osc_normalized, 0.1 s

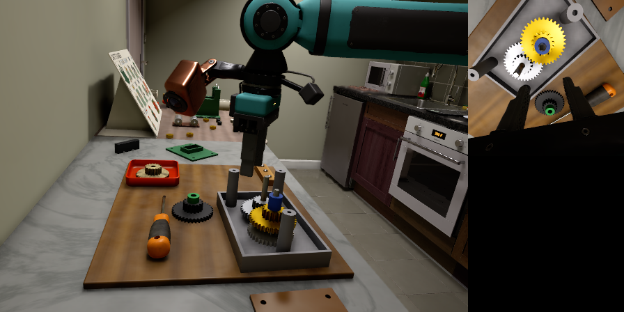R 745 -21 145, 1 0 -100, 30 95 0, 47. Camera 775 509 334, 0 -95 -32, -100 -4 9

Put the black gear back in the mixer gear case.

[0.137, -0.067, -0.020, 0.000, 0.000, 0.000, 0.14]
